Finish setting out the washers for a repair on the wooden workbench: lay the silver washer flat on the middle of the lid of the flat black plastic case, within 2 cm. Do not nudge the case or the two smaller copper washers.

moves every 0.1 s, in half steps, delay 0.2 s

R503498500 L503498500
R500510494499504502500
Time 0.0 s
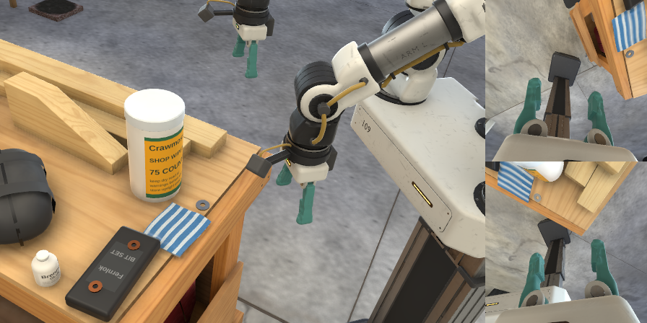C540 R515622471500600500469500595072e585532470 L536633386500600500469500595072e600536386

R495528485500510503500
R488554471499518504500
R480578459499526507500
R477592451498532509500
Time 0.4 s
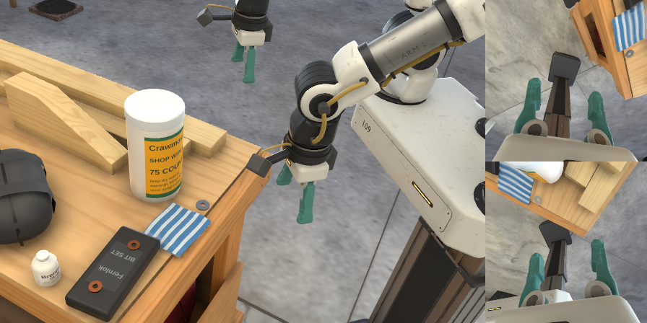C540 R514625469499600500473500596072e583533470 L536633387500600500469500595072e600536386

R475596449499532510500
R475594449499532510500
R478596449499534510500
R478598452499534510500
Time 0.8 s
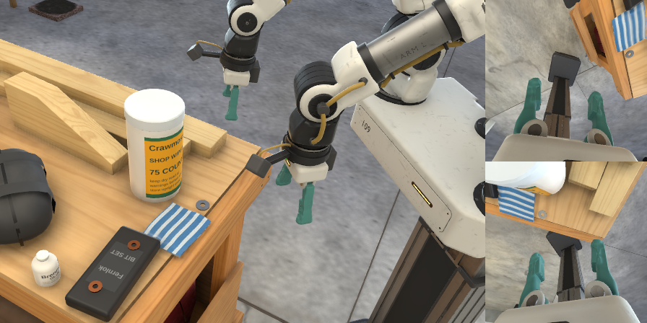C540 R509643460494600500494500600072e571537467 L536633386500600500469500595072e600536386

R478598455499532510500
R480600459501532508500
R483600462502532510500
R485596468501528508500
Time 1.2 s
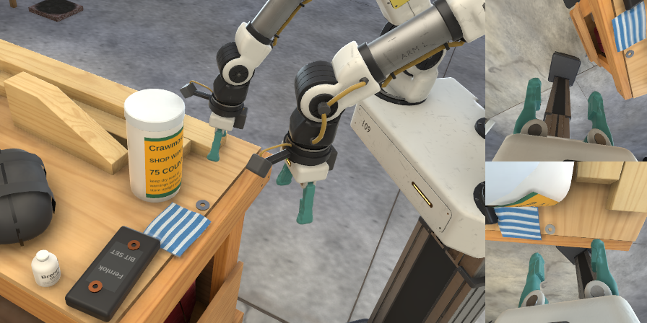C540 R504663451490599502516500599072e557546458 L536633386500600500469500595072e600536386

R488586477501520508500
R495566488
R500544494500504503500
R501522498
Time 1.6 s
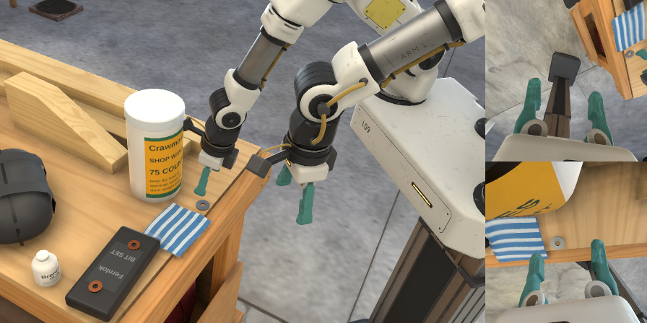C540 R501682445486599505532499595072e547560447 L536633386500600500469500595072e600536386

R503508500
hold
hold
hold
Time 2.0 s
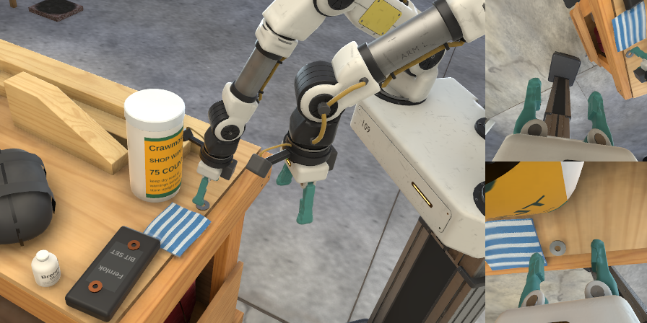C540 R501686444486599505533500594072e544565445 L536633386500600500469500595072e601536386

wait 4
R503506500
R502516501
R502524501
R502522501
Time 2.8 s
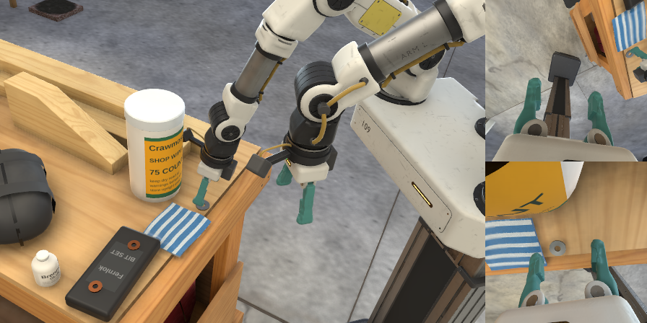C540 R501687444485599505533500594072e544565445 L536633386500600500469500595072e600536386

R500518500
R503514500
R503510500
R503508500
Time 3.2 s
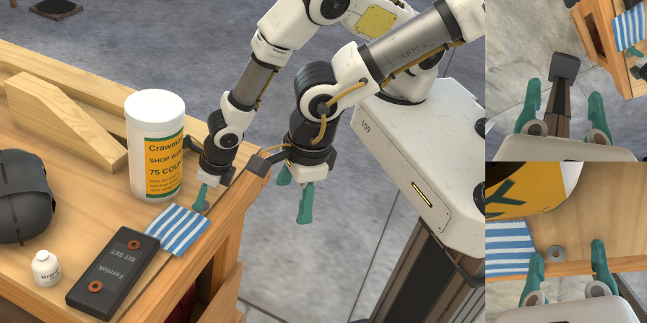C540 R500692444486599505533500594072e542569445 L536633386500600500469500595072e600536386

hold
hold
hold
R502500501500500500460
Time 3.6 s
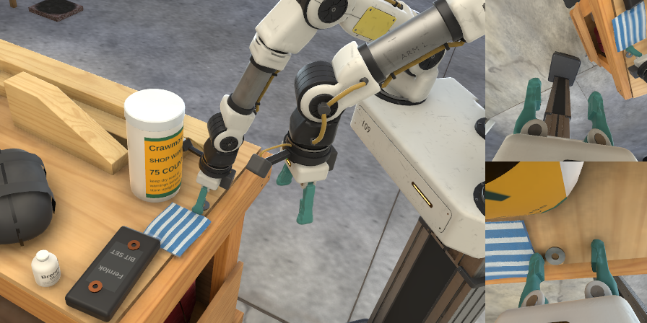C540 R501693444485599505533500594072e541571445 L536633386500600500469500595072e600536386

R502500501500500500460
R503498500500500500460
hold
R501498498500500500460
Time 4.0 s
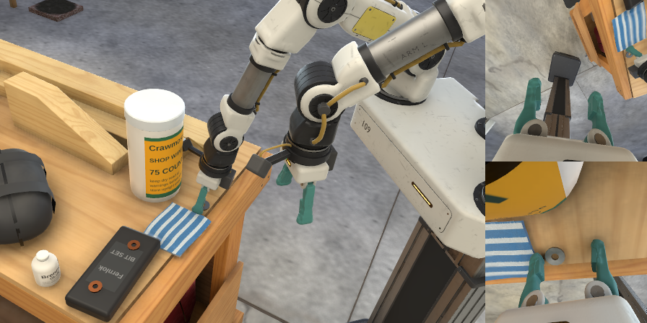C540 R501693444485599505533500594071e541571445 L536633386500600500469500595072e600536386

R500502500500500500479
hold
R502502501500500500496
hold
